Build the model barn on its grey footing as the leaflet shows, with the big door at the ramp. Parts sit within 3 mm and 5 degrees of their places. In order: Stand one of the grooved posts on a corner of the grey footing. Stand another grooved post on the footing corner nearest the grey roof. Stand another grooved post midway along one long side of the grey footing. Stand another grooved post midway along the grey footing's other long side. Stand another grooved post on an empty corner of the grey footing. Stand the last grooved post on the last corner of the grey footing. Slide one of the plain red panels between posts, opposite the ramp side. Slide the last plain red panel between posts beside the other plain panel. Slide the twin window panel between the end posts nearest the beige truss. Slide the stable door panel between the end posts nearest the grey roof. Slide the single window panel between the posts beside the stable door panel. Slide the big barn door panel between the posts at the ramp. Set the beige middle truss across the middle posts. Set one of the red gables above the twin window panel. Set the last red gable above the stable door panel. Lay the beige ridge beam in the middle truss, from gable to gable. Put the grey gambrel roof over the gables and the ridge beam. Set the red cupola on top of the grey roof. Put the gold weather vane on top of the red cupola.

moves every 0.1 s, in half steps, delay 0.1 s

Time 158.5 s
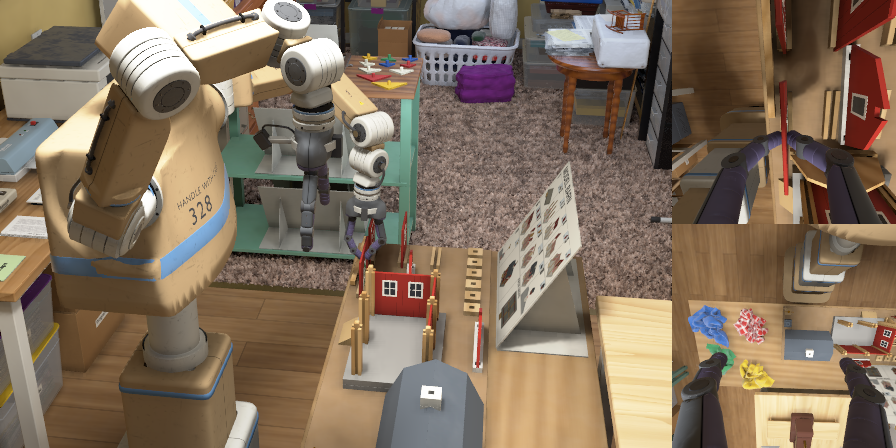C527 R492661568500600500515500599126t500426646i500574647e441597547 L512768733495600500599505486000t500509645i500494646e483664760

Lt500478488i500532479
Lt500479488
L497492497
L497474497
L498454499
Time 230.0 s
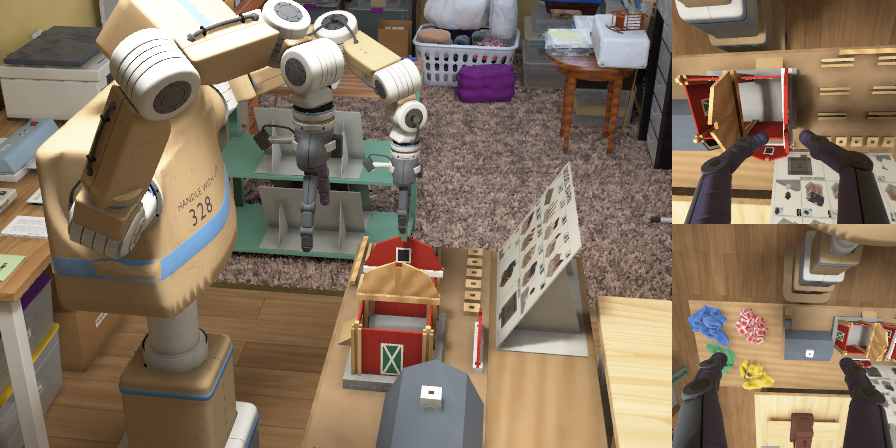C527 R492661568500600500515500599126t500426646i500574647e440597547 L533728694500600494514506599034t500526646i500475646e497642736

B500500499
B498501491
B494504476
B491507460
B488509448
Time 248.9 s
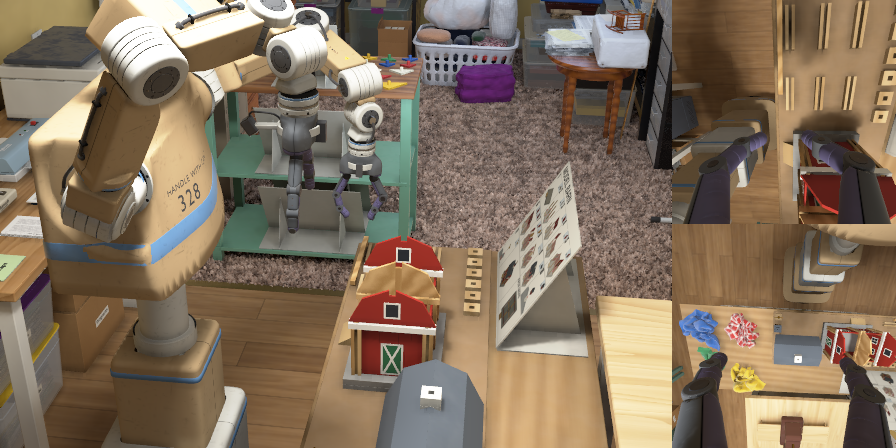C527 R486661582500600500514500599126t500426646i500574647e435597560 L509739728495600500600505492039t500528646i500473646e481647765

L497514510500464500500e499508504
L497516510501462498500e495510509
L497516512501462498500
L497514510500464500500
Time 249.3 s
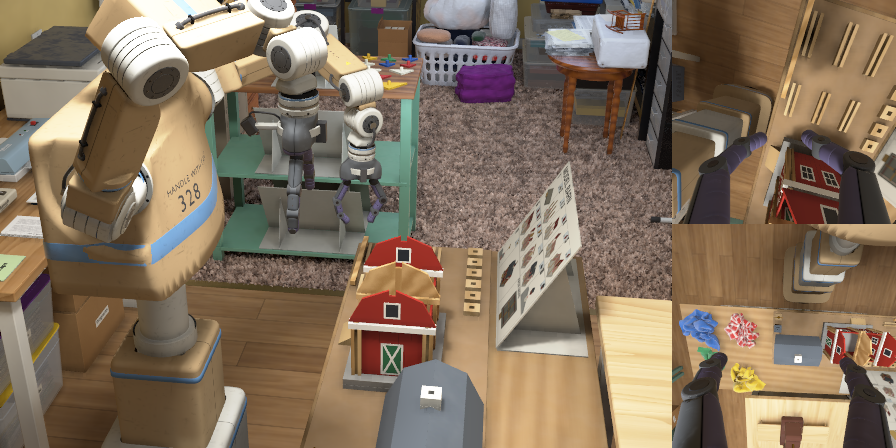C527 R486661582500600500514500599126t500426646i500574647e435597560 L509743730496600499598504520039t500528646i500473646e481649766

L497514510500464500500
L497514510500462500500
L497514510500462500500
L497514510500464500500
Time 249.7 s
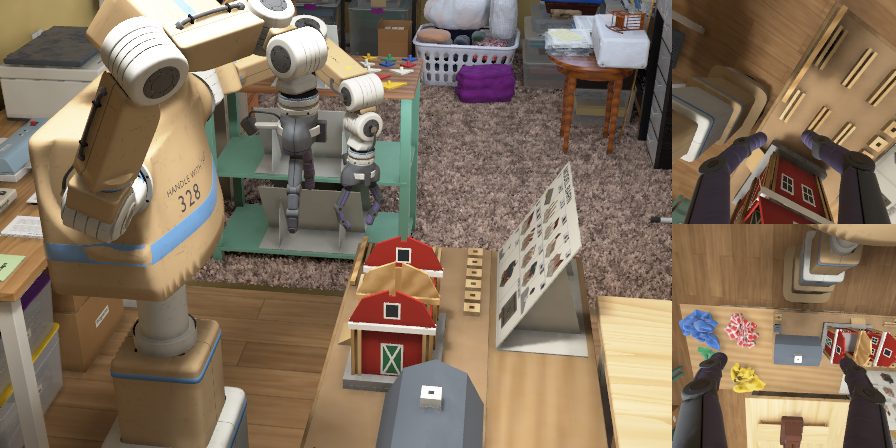C527 R486661582500600500514500599126t500426646i500574647e435597561 L509747733496600498588505547039t500528646i500473646e479652768

L497514510501464498500
L497514510501462498500
L495514509500462500500
L497514510500462500500
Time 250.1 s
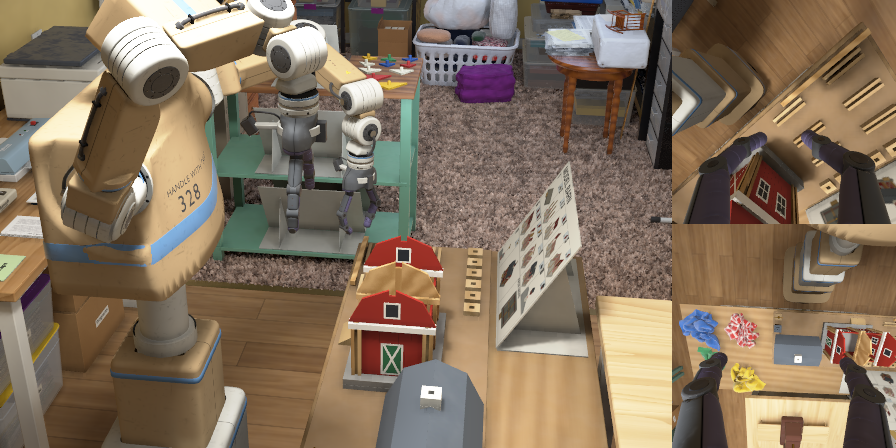C527 R486661582500600500514500599126t500426646i500574647e435597561 L509751735497600497572505570039t500528646i500473646e478655770

L497514510500462500500
L497514512500462500500
L495516511501464498500e495508503
L497514510501464498500e498506501
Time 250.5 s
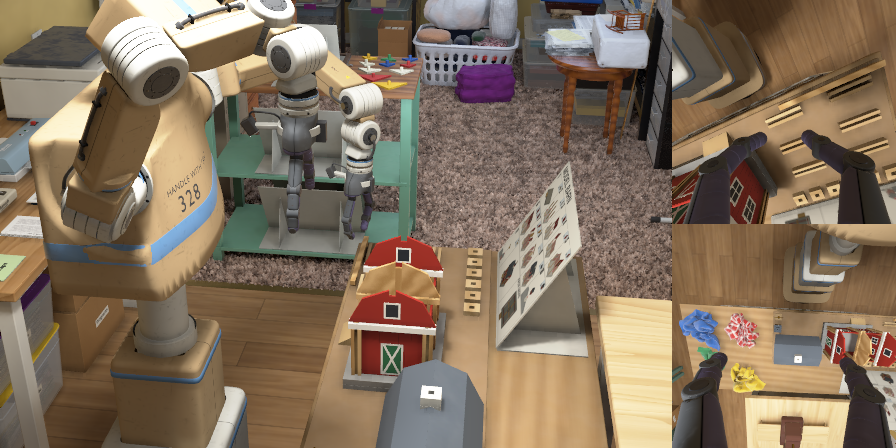C527 R486661582500600500513500599126t500426646i500574647e435597561 L509755738497600496549505587039t500528646i500473646e476658772

L497514510500464500500
L497514510500462500500
L497514510500462500500
L497514510500462500500
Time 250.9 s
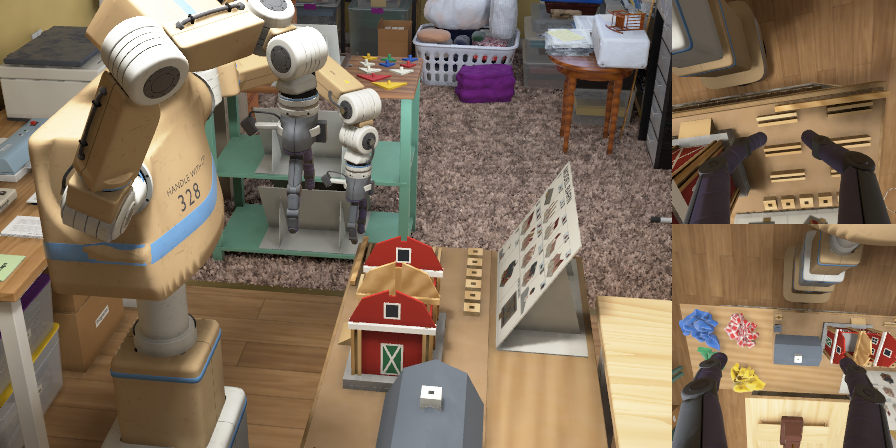C527 R486661582500600500513500599126t500426646i500574647e435597560 L509759740499600496523505597039t500528646i500473646e475660773

L497514510501464498500
L495514509501464498500
L496514507500462500500
L497514510500462500500
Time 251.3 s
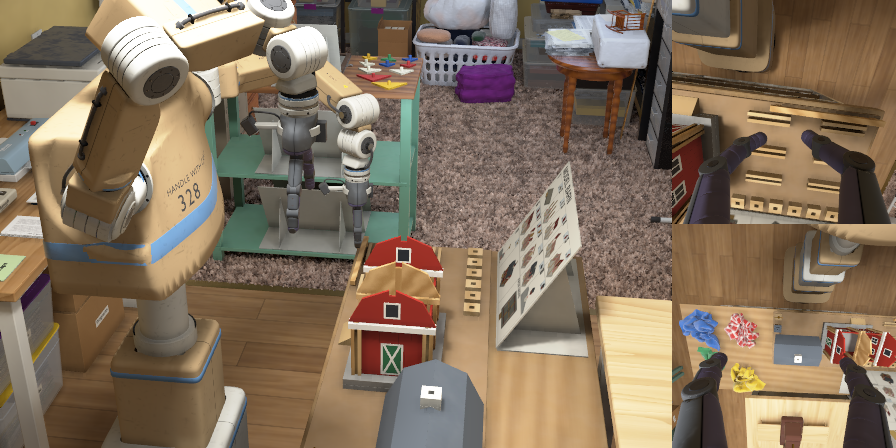C527 R486661582500600500513500599126t500426646i500574647e435597560 L509763742500600496495504600039t500528646i500473646e474663774

L497516510500462500500
L497514510500464500500
L497514510500462500500
L497514510501462498500
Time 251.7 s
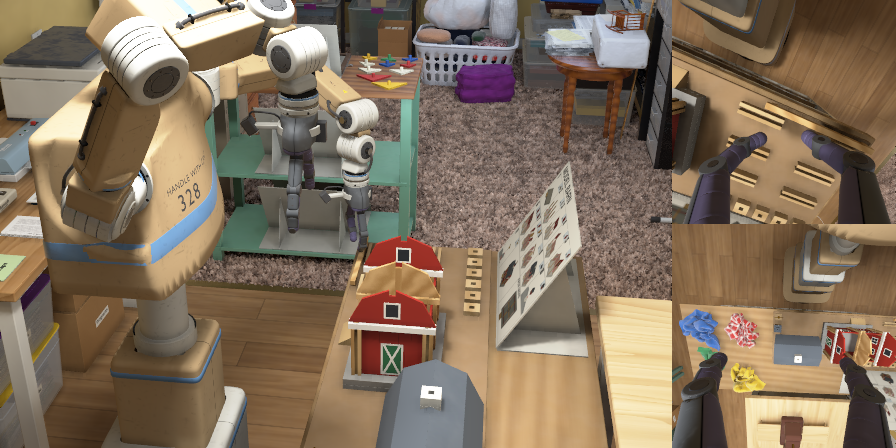C527 R486661582500600500514500599126t500426646i500574647e435597560 L509767745501600496464504593039t500528646i500473646e472666775

L497514510501464498500e498506501
L497514510500464500500e503506497
L495514509500462500500e503508497
L497514510501462498500
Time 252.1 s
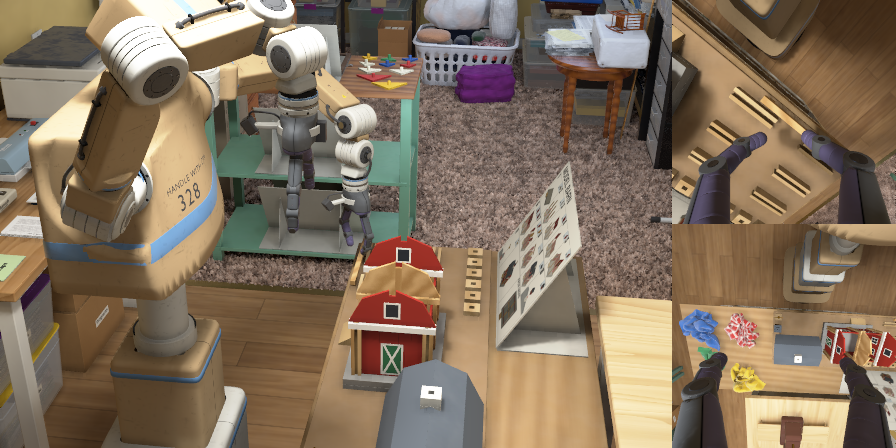C527 R486661582500600500514500599126t500426646i500574647e435597560 L508771747502600496442504581039t500528646i500473646e472667776

L497514510500464500500
L497514510500464500500
L497514510501464498500
L497514510500462500500
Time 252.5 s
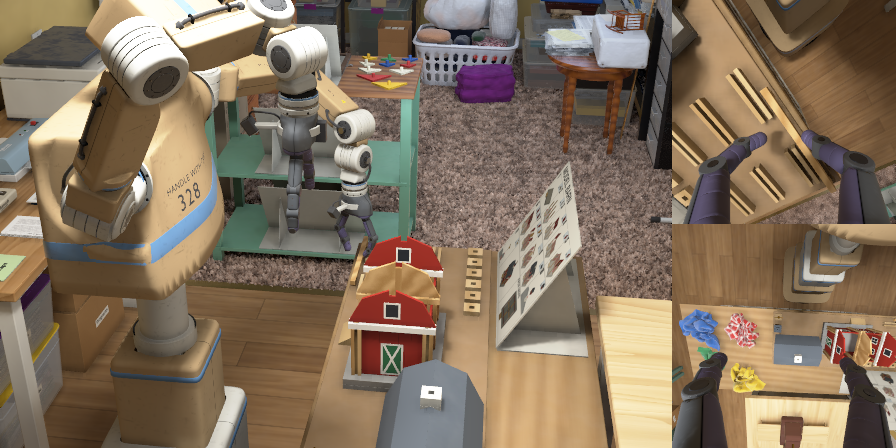C527 R486661582500600500513500599126t500426646i500574647e435597560 L508774750503600497421504562039t500528646i500473646e471670776

L498512508500462500500
L497514510500464500500
L497516510501464498500
L497514510501464498500
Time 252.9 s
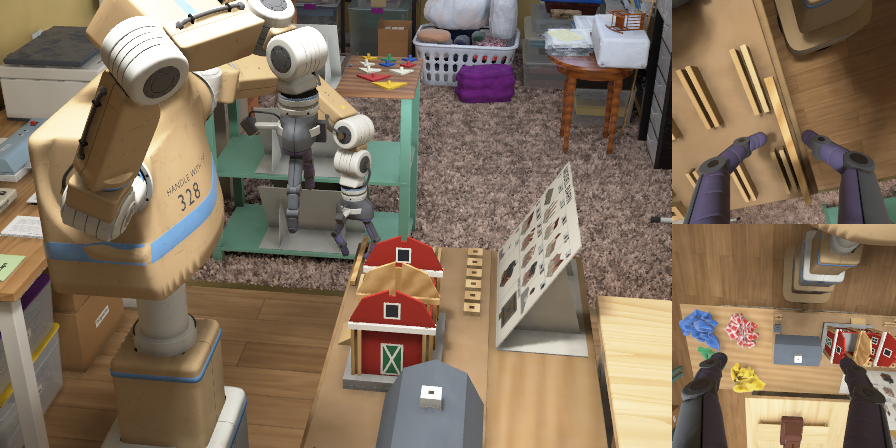C527 R486661582500600500513500599126t500426646i500574647e435597560 L508778752504600498407504537039t500528646i500473646e471672776

L496510507500468500500
L498508506500474500500
L497504503500486500500
L498498499
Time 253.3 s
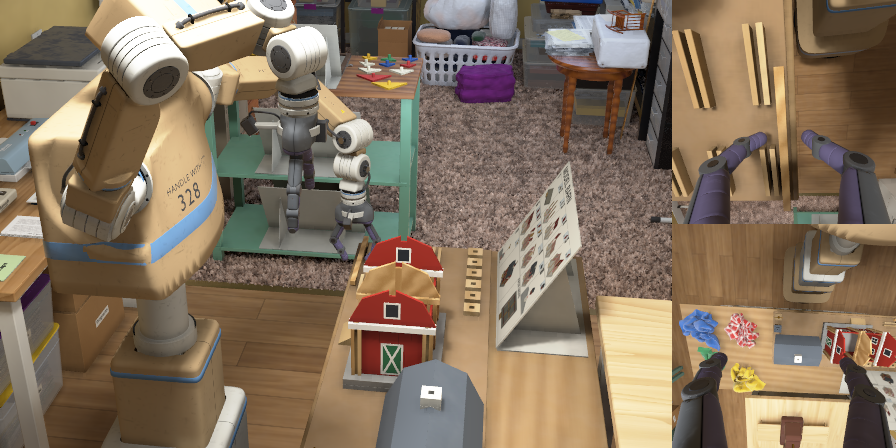C527 R486661582500600500513500599126t500426646i500574647e435597560 L508781754504600499401504516039t500528646i500473646e470675776

hold
hold
L501508498502500499500t500495500i500504500
L502520499
L500522500t500495500i500504500
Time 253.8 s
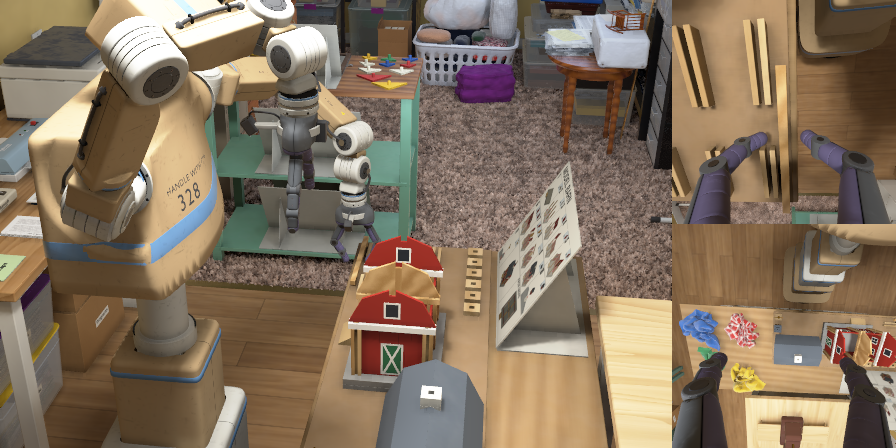C527 R486661582500600500514500599126t500426646i500574647e435597560 L509784754504600500401504515033t500525646i500475646e471676775

L501518498t500495500i500504500
L498510499t500495500i500504500
Lt500495500i500504500
Lt500495500i500504500
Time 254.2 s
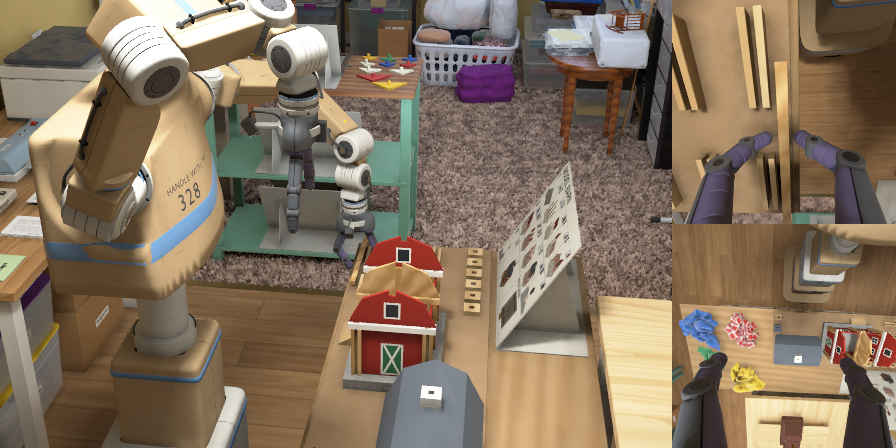C527 R486661582500600500513500599126t500426646i500574647e435597560 L509787754504600500401504515024t500519646i500479646e472678773

Lt500495500i500504500
L499496498t500495500i500504500
Lt500495500i500504500
Lt500495500i500504500
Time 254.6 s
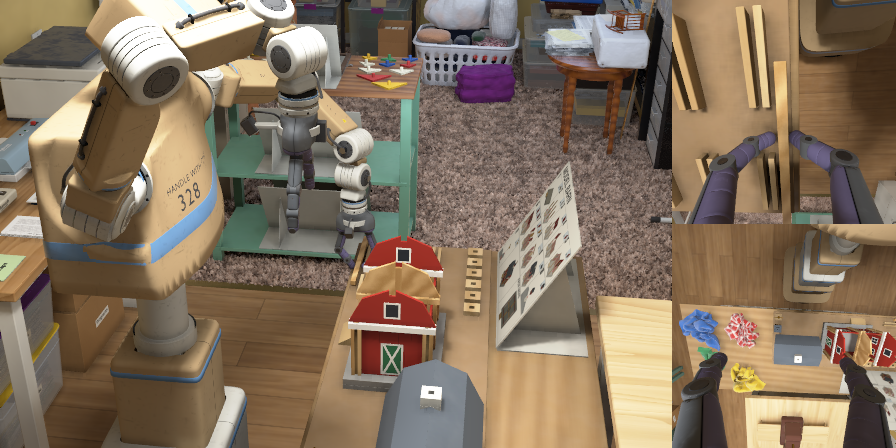C527 R486661582500600500514500599126t500426646i500574647e435597560 L509787754504600500401504515013t500513646i500484646e472678773

Lt500495500i500504500
Lt500497498i500505498
Lt500489494i500518492
Lt500481489i500529484
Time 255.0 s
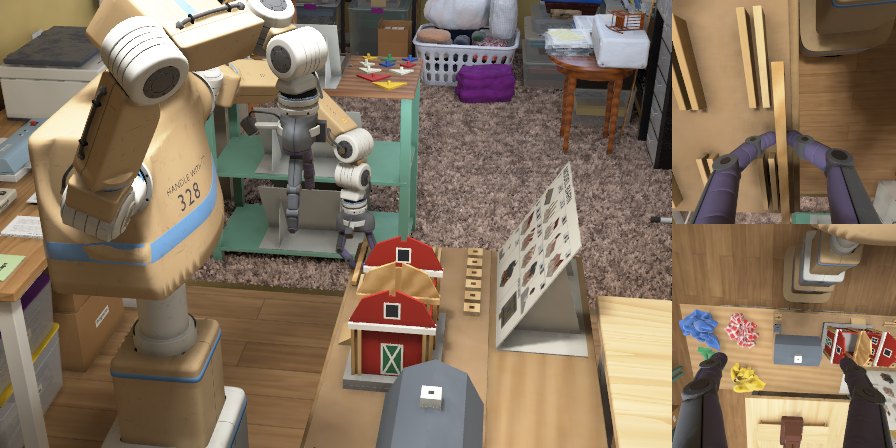C527 R486661582500600500514500599126t500426646i500574647e435597560 L509787754504600500401504515007t500510646i500486646e472678773

Lt500478488i500532482
hold
L496492499
L496474499
L499454498e497474510
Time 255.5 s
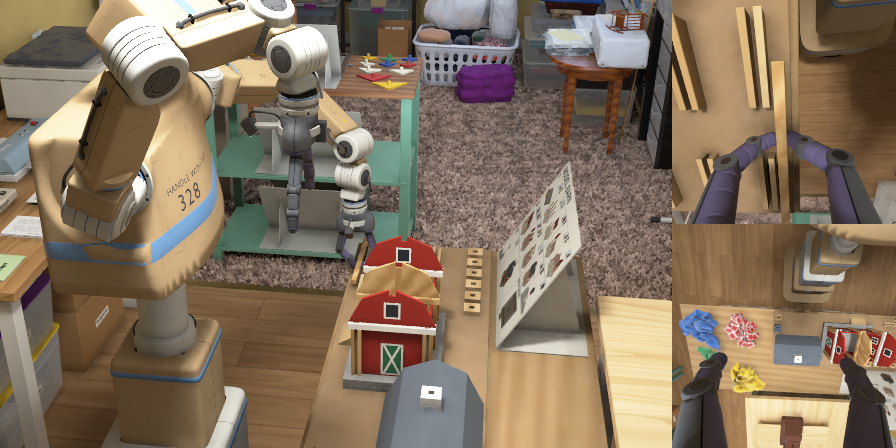C527 R486661582500600500513500599126t500426646i500574647e435597560 L509786754504600500401504515006t500509645i500487645e471677774

L497440495500502500500e497468512
L498434491500508500500e497464512
L503432484501518502500e503470503
L505430475501528504500e512472495
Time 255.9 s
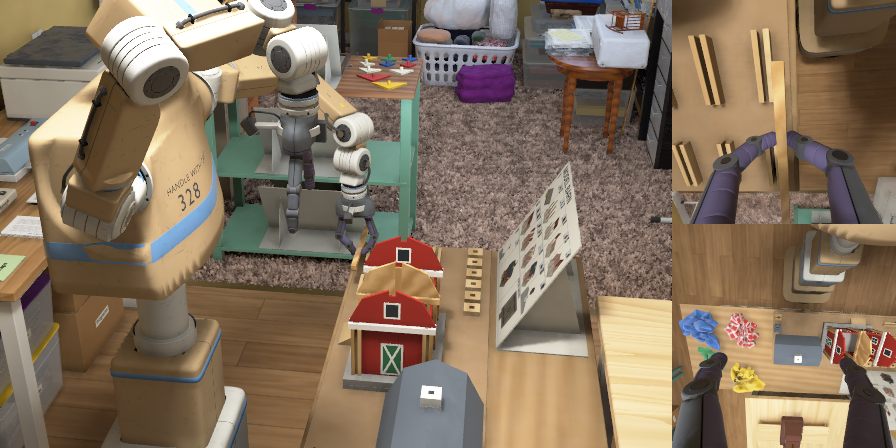C527 R486661582500600500513500599126t500426646i500574647e435597560 L509775753505600500402505518005t500509645i500487645e470671777

L505440468501534504500
L506452464503536505500
L506460464503538505500
L506464464503538505500
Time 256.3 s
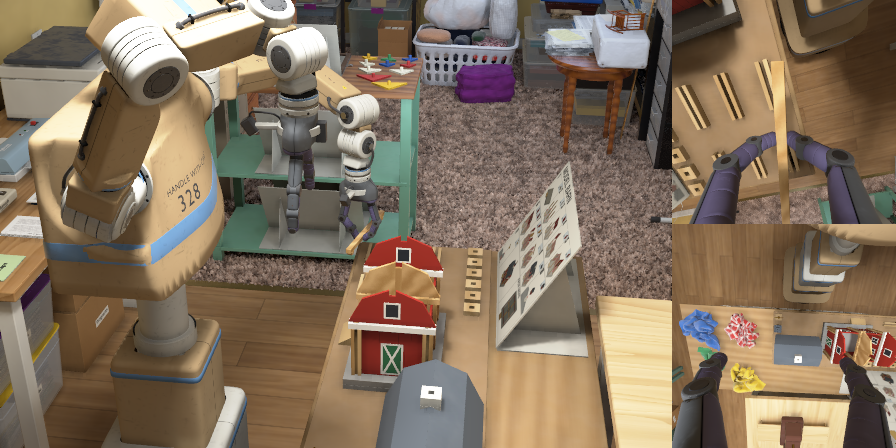C527 R486661582500600500514500599126t500426646i500574647e435597560 L511762746502600500410502544005t500509645i500487645e473665775

L506466464503538505500
L506468464503538505500
L507466462503538503500
L506468464503538503500e529472467
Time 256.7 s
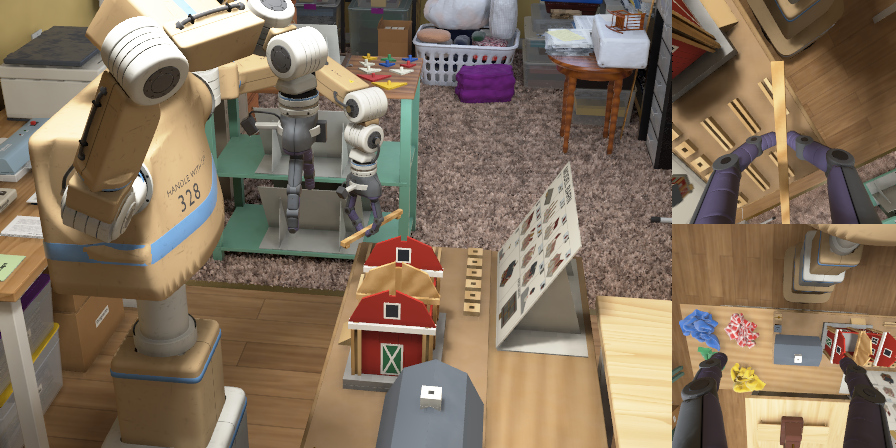C527 R486661582500600500514500599126t500426646i500574647e435597560 L512756740499600501424499565005t500509645i500487645e477663771

L506468464505538504500e532464462
L506466464505536504500e531462457
L506466464503538503500e527462458
L506468466503536503500
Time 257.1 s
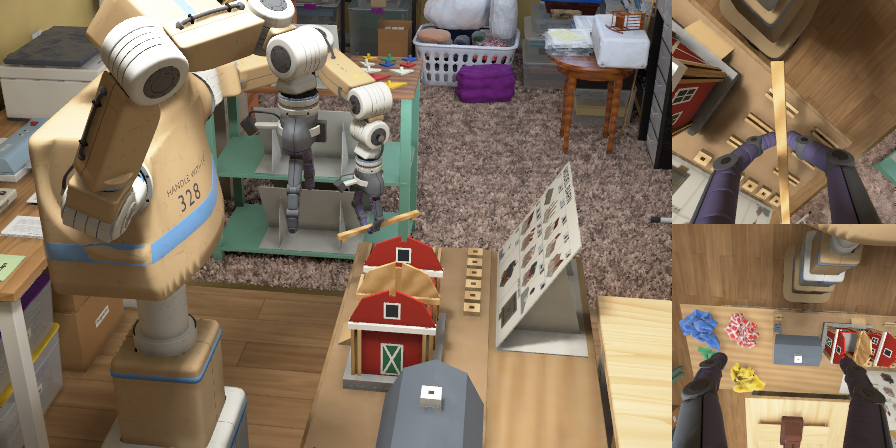C527 R486660582500600500514500599126t500426646i500574647e435596560 L515748732498600505449494586005t500509645i500487645e485653762

L502480480502522501500
hold
L498496499500500500500
hold
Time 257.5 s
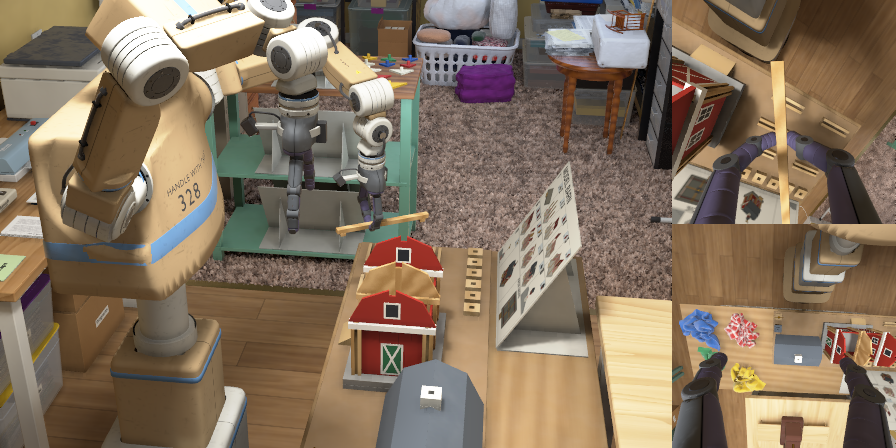C527 R486661582500600500513500599126t500426646i500574647e435597560 L516745728498600507461493592005t500509645i500487645e486652759

L497496497500502500500
L501484484502516501500
L505472470504530501500
L504468464504536501500e516466459
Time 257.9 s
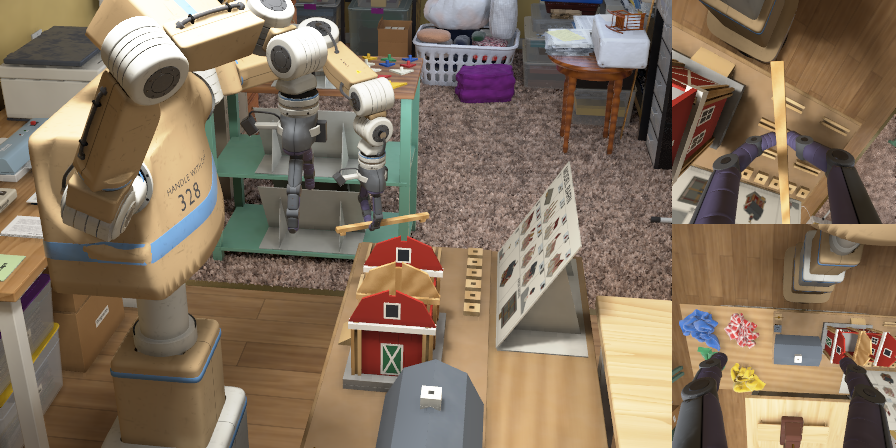C527 R486661582500600500514500599126t500426646i500574647e435597560 L516744727498600507466493594005t500509645i500487645e487651758

L504466464504538501500e516462455
L506466466506538500500e512468458
L506466466504538499500
L506466466504538501500
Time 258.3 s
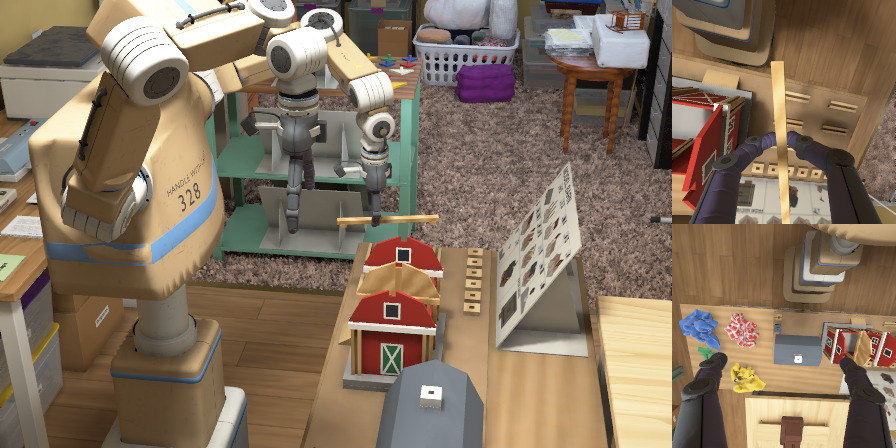C527 R486661582500600500513500599126t500426646i500574647e435597560 L518738720500599511493489599005t500509645i500487645e489644750

L506468466504538499500
L506468464504538499500
L504470464504538499500
L504472466504538499500
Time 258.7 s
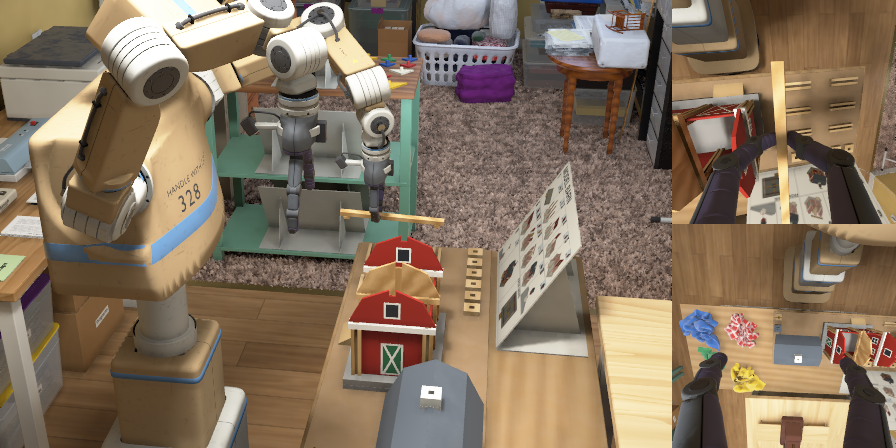C527 R486661582500600500514500599126t500426646i500574647e435597560 L520731712503599514522486597005t500509645i500487645e491639743

L504476466504538499500
L506484466503536497500
L506490466503536497500
L506496466503538497500
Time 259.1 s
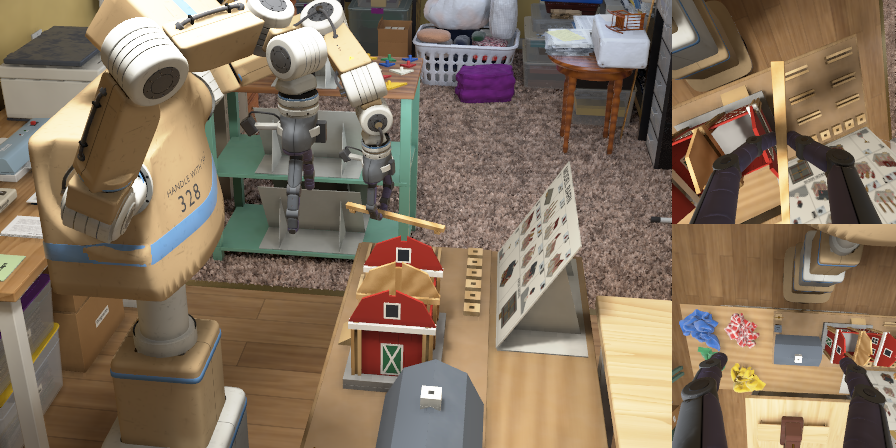C527 R486661582500600500514500599126t500426646i500574647e435597560 L521727705509598515548482586005t500509645i500487645e491635736

L505500468503538497500e503494468
L503502468503538497500
L503500468503538497500
L505498468503538497500
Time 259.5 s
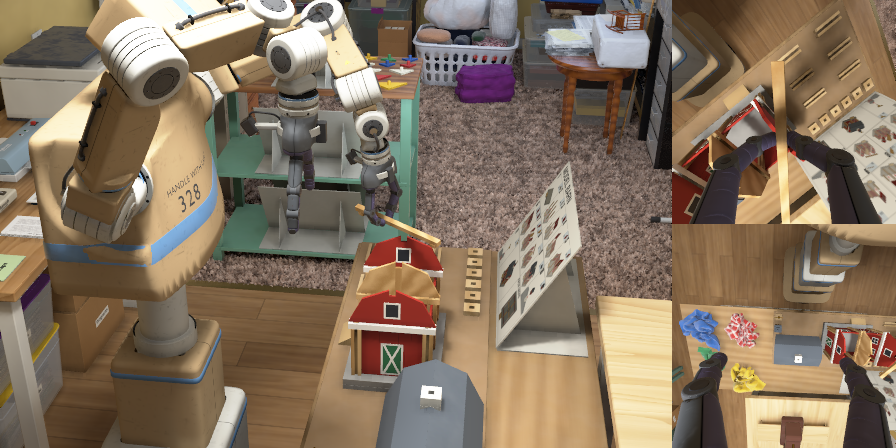C527 R486661582500600500514500599126t500426646i500574647e435597560 L523727697515598515570479568005t500509645i500487645e492634730

L505498468501538496500
L505498468501538496500
L505498468501538496500
L505498468501538496500
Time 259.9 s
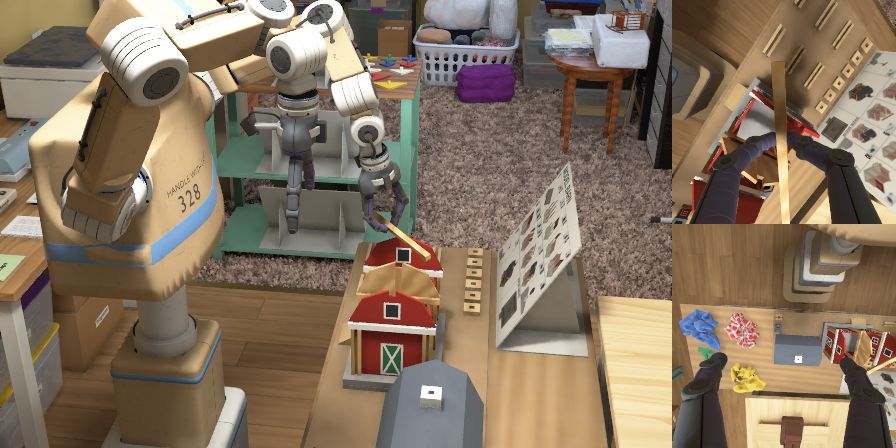C527 R486661582500600500514500599126t500426646i500574647e435597560 L525727690521597511586476545005t500509645i500487645e492633726

L505498468502538494500
L505496468502538494500
L506496466499538496500
L505496468499536496500
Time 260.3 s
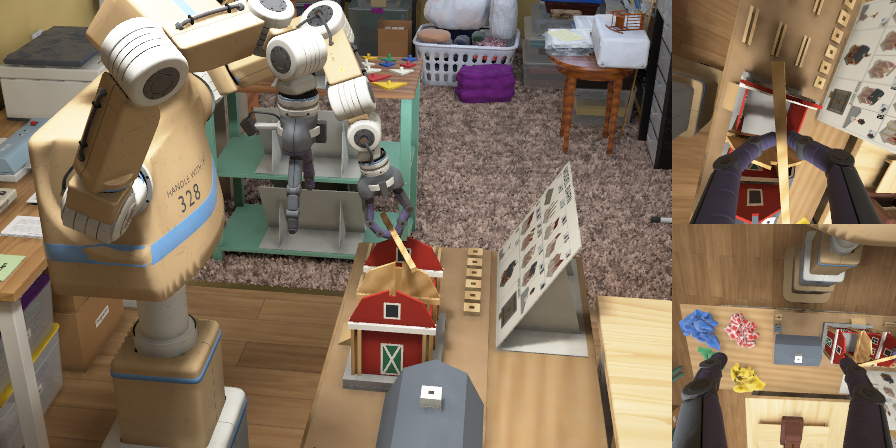C527 R486661582500600500514500599126t500426646i500574647e435597560 L527727683526596506595473518005t500509645i500487645e492633723

L505496470499536496500
L504500474499532496500
L504502480499526498500
L501506490499514498500
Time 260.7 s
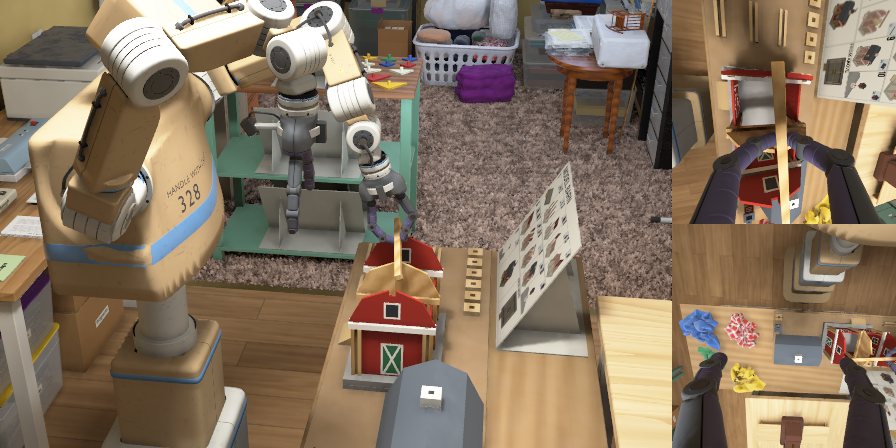C527 R486661582500600500514500599126t500426646i500574647e435597560 L529727675530595498595470490005t500509645i500487645e493634721

L498508499
L498506501
L498502501500500500500
hold
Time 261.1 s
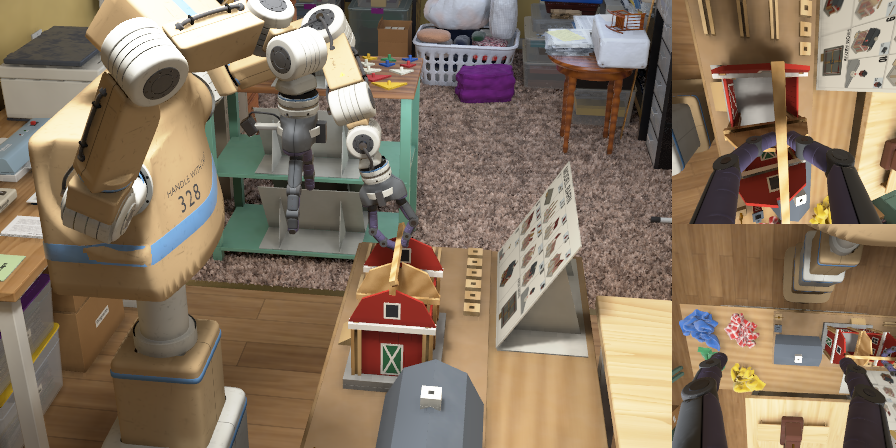C527 R486661582500600500514500599126t500426646i500574647e435597560 L529729675530595496594469487005t500509645i500487645e493635721

hold
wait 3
L497498503
hold
hold
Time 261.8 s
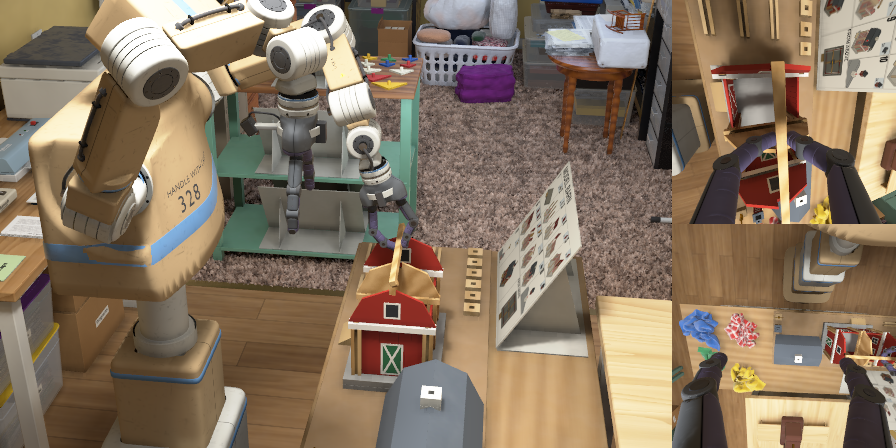C527 R486661582500600500514500599126t500426646i500574647e435597560 L529729675530595496594469487005t500509645i500487645e493635721

hold
L501506502496502501500
L505514506493504502500
L503518505
L499516502
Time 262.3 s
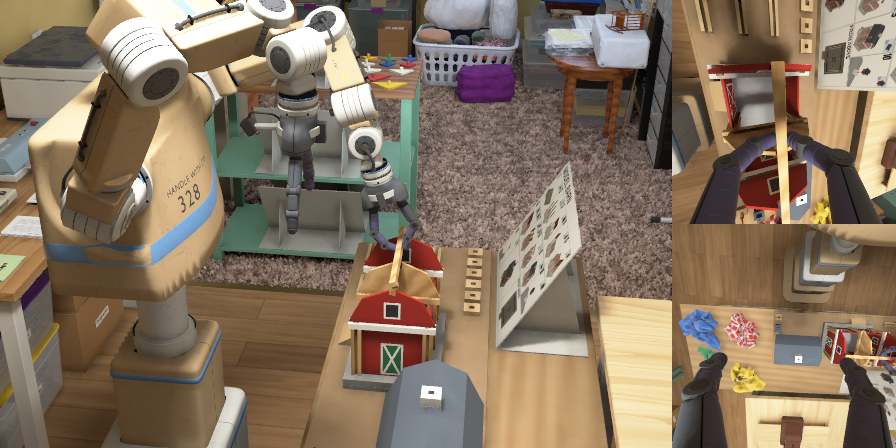C527 R486661582500600500513500599126t500426646i500574647e435597560 L530731675529595494594470486005t500509645i500487645e494636724

L498512501
L496508499
hold
hold
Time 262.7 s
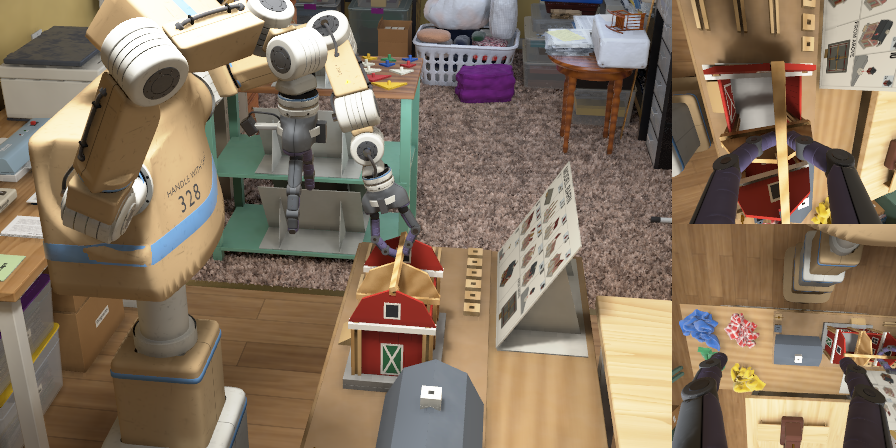C527 R486661582500600500514500599126t500426646i500574647e435597560 L530734675529595493594470486005t500509645i500487645e494639724

L498502501
hold
hold
L496498501
L495496503
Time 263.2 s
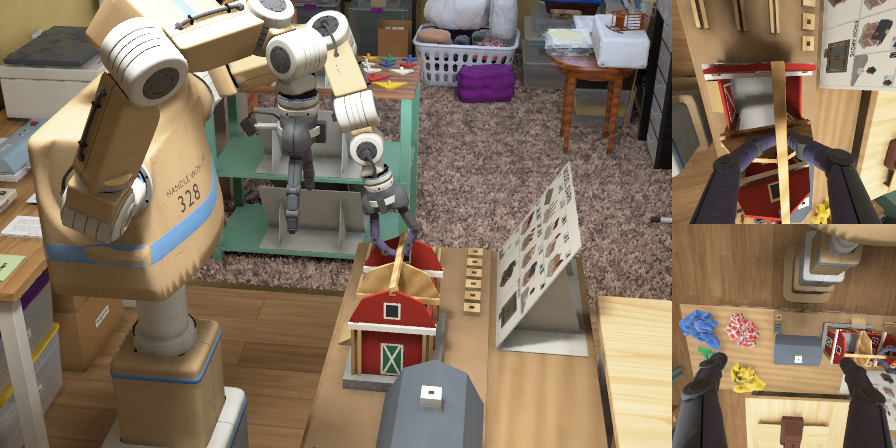C527 R486661582500600500514500599126t500426646i500574647e435597560 L530734675530595493594470486005t500509645i500487645e494639724

L493496502498500499500
L491496502499500502500
L493496502502500513500
L499498502505500526500
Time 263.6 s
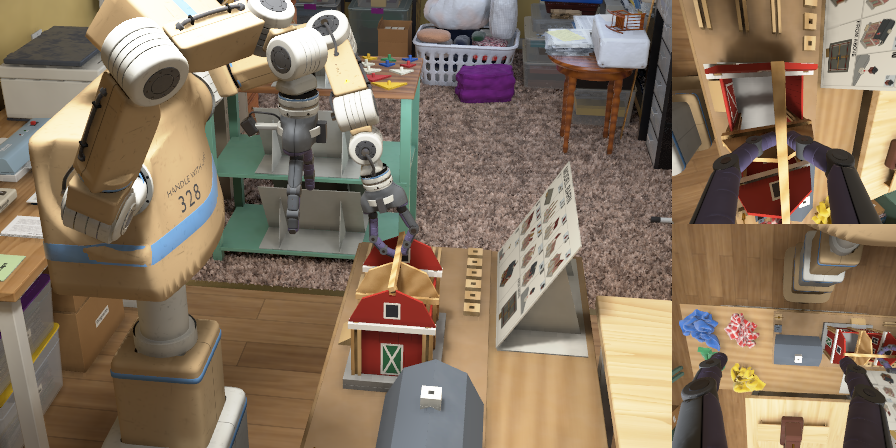C527 R486661582500600500514500599126t500426646i500574647e435597560 L529734675528596493595472486005t500509645i500487645e494638724

L502500499505500531500
L504502499503500532500
L504502501504500530500
L502502501503500526500
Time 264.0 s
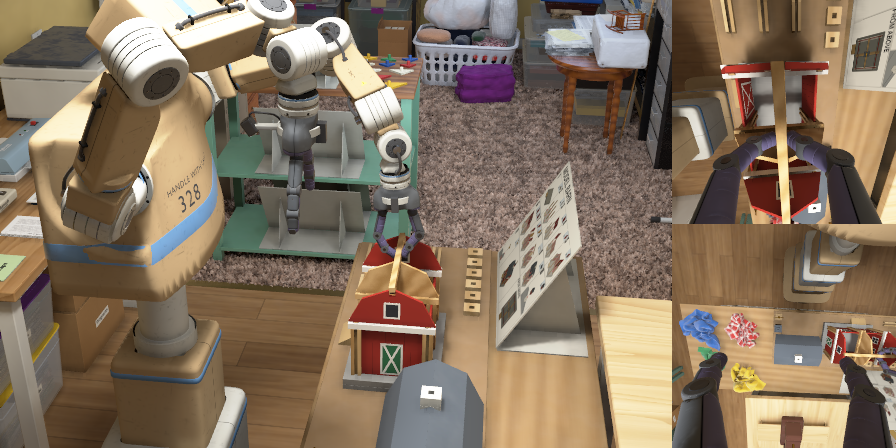C527 R486661582500600500514500599126t500426646i500574647e435597560 L530735675502600496599498485005t500509645i500487645e495641716

L500500500502500515500
hold
L498498501
hold
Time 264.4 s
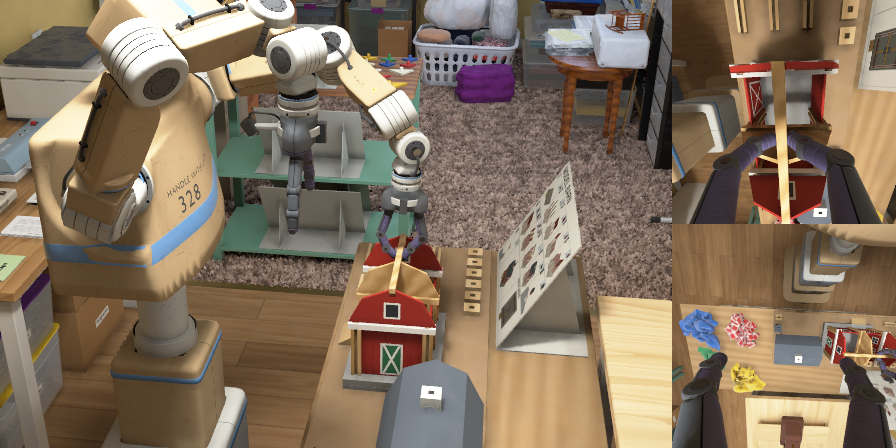C527 R486661582500600500513500599126t500426646i500574647e434597560 L530735675495600497599505486005t500509645i500487645e495643712

hold
L500504500
L500510500
L498508501
hold
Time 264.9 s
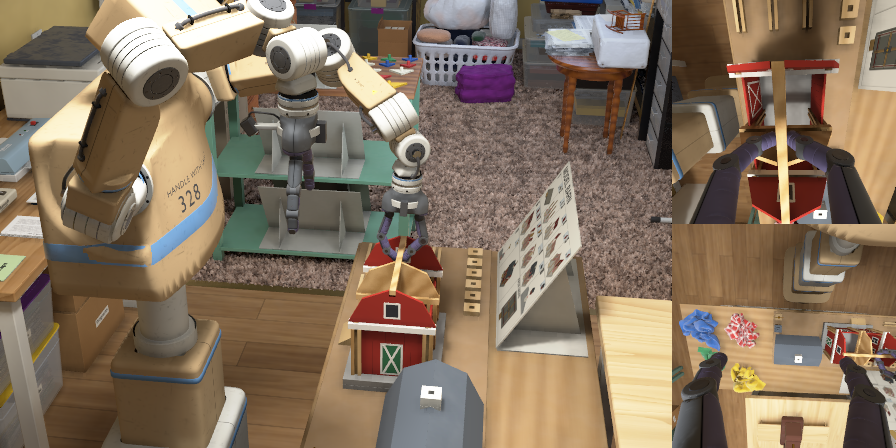C527 R486661582500600500514500599126t500426646i500574647e435597560 L531737675495600497599504485005t500509645i500487645e496644712

Lt500480490i500532482
L498500501
Rt500505500i500494500 Lt500485493i500525488
Rt500512500i500488500 Lt500495498i500509497
Rt500511500i500489500 Lt500501500i500499500
